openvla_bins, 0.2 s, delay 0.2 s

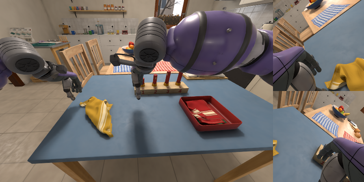R 1 -8 402, 0 81 59, -13 -58 80, 78, tips 15 -1 124, 21 90 126, 4 94 125, -12 94 122. L -281 12 437, 0 82 57, 5 57 -82, 41, tips 15 -19 124, 21 -75 125, 4 -75 125, -12 -75 122. Base. Camera 338, 0 -82 -57

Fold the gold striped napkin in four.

113 127 135 135 130 131 121 128 132 128 128 127 128 128 123 128 128 127 128 130 133 135 128 130 130 111 128 128 128 128 128 128 128 128 128 128 128 128 128 128 128
